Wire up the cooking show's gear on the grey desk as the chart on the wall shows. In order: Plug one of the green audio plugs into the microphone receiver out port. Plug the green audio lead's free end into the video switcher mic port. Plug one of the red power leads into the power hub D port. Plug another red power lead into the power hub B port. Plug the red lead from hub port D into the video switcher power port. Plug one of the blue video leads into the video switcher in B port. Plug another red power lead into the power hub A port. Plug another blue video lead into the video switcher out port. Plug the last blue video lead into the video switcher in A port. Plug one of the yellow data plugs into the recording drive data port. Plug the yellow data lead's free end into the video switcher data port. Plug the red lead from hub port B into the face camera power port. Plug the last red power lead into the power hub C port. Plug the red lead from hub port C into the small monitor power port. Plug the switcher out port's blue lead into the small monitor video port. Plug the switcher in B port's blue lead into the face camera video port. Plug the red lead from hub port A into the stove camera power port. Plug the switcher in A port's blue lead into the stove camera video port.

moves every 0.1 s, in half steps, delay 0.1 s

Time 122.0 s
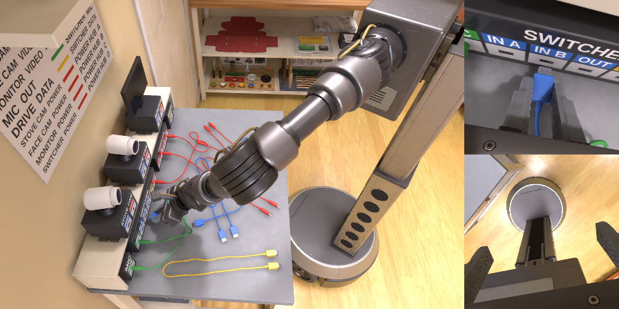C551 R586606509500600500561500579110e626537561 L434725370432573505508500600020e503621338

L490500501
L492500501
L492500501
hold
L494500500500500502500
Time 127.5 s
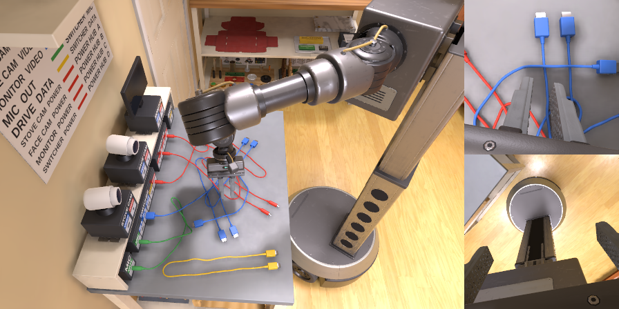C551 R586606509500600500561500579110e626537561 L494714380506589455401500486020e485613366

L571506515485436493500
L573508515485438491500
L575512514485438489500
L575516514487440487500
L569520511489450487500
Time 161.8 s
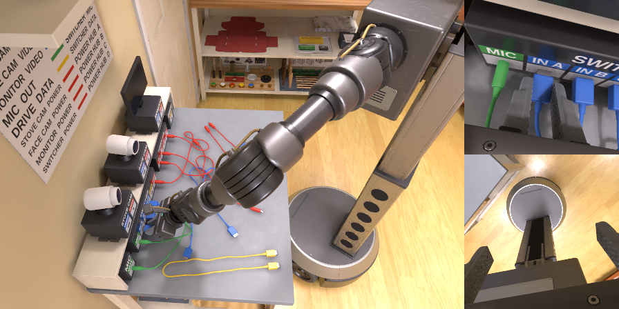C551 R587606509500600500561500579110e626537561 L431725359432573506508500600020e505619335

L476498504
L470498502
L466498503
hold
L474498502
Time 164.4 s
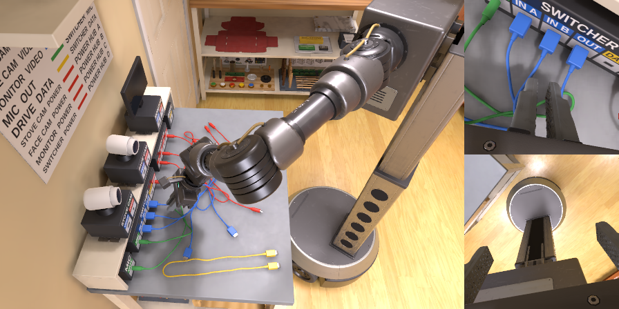C551 R587606509500600500561500579110e626537561 L448715375448584488474498597011e504615335

L532488576506444479500
L532490578507440483500e434508611
L532494580505438488500e438496615
L530496582504438494500e445484622
L526498582502438496500e454478630
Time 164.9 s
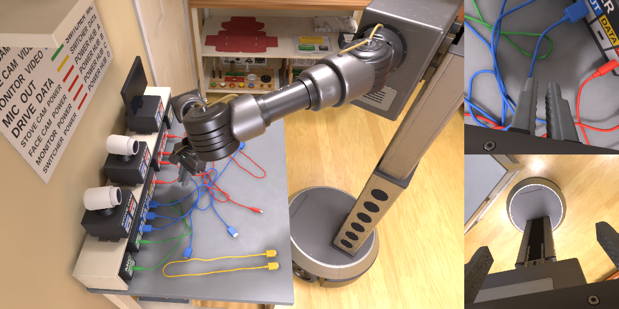C551 R586606509500600500561500579110e626537561 L457713396472592473428499570011e487618362

L524498582498440498500e464474633
L524500582494440500500e473476646
L522502583490442503500e485484652
L522504585488444503500e499494648
L523508587486446501500e513502651
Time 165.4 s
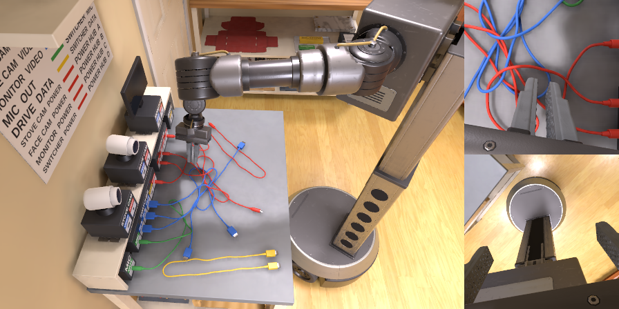C551 R586606509500600500561500579110e626537561 L463713418491591459402500521011e478612399

L521514587484446501500e527524648
L518518583486454499500e538540628
L518524573490462499500e543544615
L514526555492474499500
L509526533496484500500
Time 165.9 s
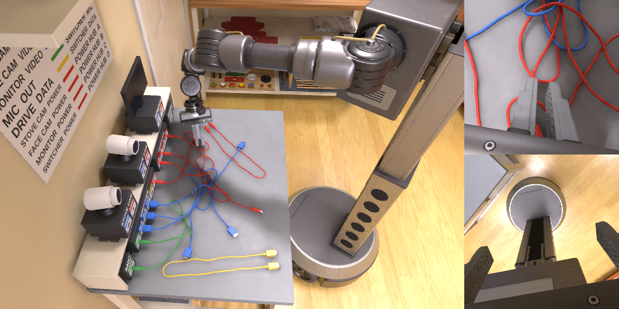C551 R586606510500600500561500579110e626537561 L468718438510585448402500481011e486619436

L505520512498492500500
L502508502500498500500
L500502500
hold
hold
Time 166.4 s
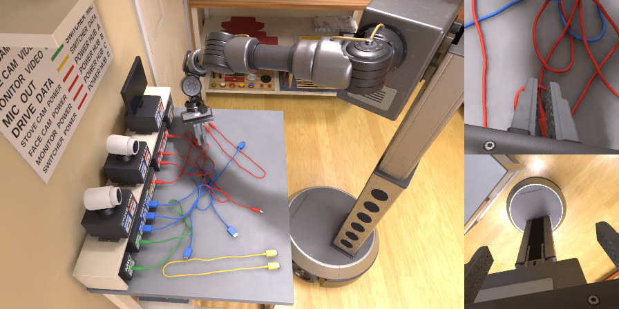C551 R586606509500600500561500579110e626537561 L469722443515584447404500473011e491625444

L501514490
L503528482
L504530478
L505522482
L503516486
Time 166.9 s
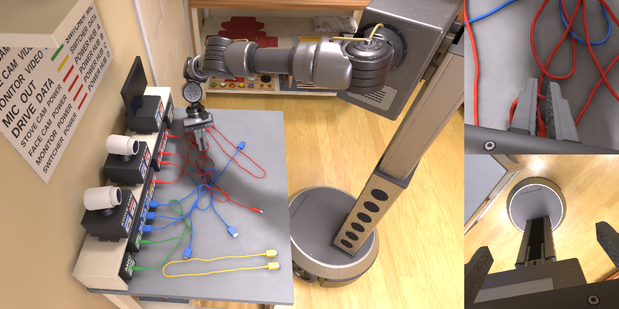C551 R586606509500600500561500579110e626537561 L470726440514584447404500473011e490628442

L503514492
L502510498
L500508500
hold
L500502500
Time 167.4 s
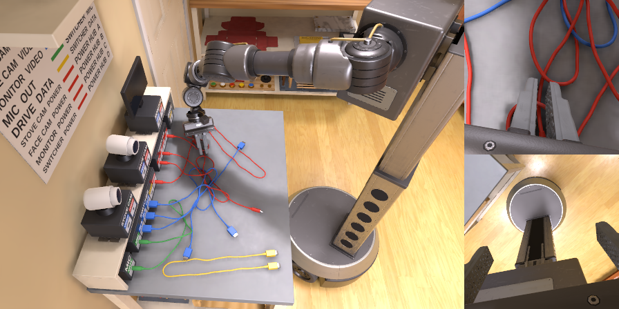C551 R586606509500600500561500579110e626537561 L470730438514584447404500473011e490631441

L500500500
hold
hold
hold
L500500500500500500489
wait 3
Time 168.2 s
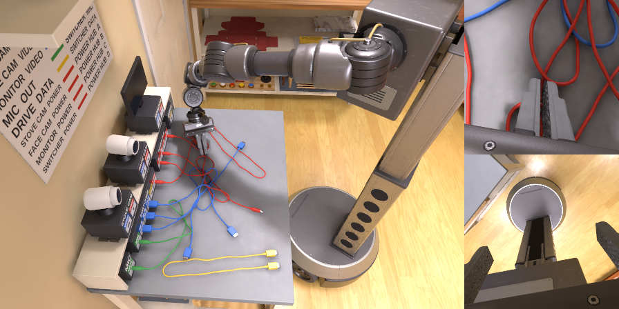C551 R586606509500600500561500579110e626537561 L470730438514584447404500473002e491631441

L510500497
L524500496
L538498493
L545498491
L545494489500498500500
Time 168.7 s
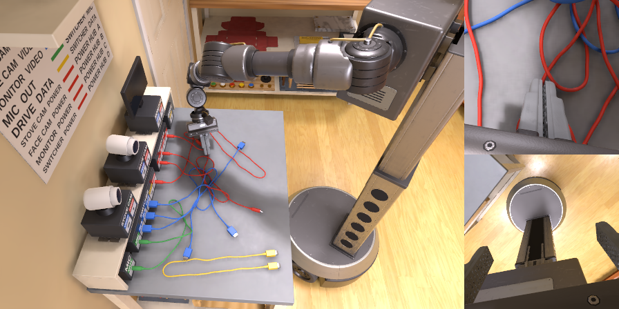C551 R586606509500600500561500579110e626537561 L474730437514584447404500473001e489629437

L539490485500494500500
L534490477500488498500
L532492468500478498500
L533496459500466500500e482488443
L535500453500460500500e482484441
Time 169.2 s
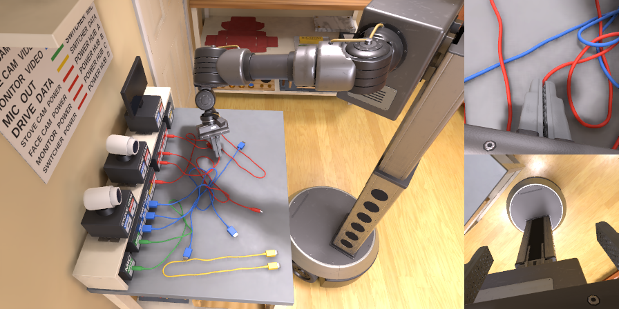C551 R587606510500600500561500579110e626537561 L485728432519584449407500464001e484626427

L535502453500460498500e485488435
L533504459500466498500
L526504468500476500500
L516506479500488500500
L509504489500494500520
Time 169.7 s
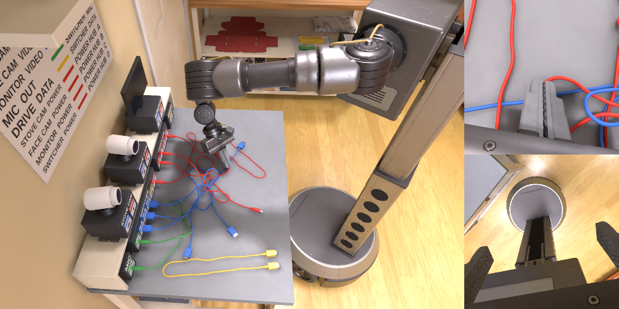C551 R586606509500600500561500579110e626537561 L493729421534584458423499437001e480625411

L504502496
hold
L500500500
hold
hold
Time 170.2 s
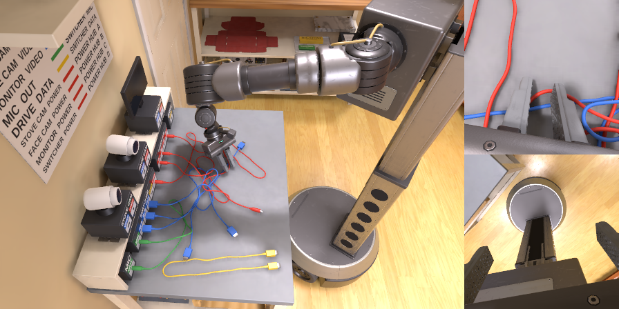C551 R586606509500600500561500579110e626537561 L495729419535584459424499435021e480625409

hold
hold
hold
L500482498
L499464492502502500500
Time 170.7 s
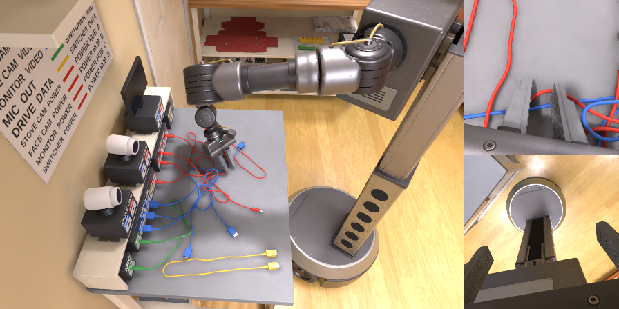C551 R586606509500600500561500579110e626537561 L495729419535584459424499435021e480625409

L504454478504512502500
L509450459508522505505
L516454441515534509500
L519462428519544511500
L520472424521548508500
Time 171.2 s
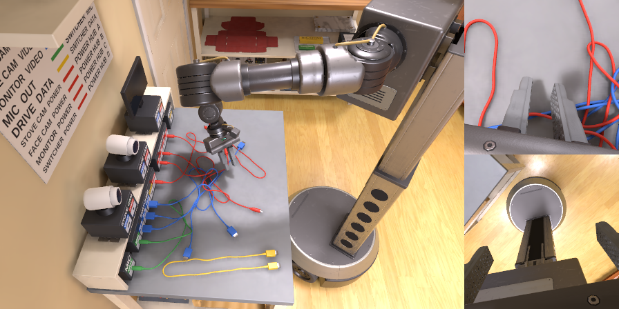C551 R586606510500600500561500579110e626537561 L496718411525588460415500448023e479615395

L521480426521550506500e517474400
L521486428523552506500
L521488430524552504500
L521492434524550500500
L521494434524552498500e592516341
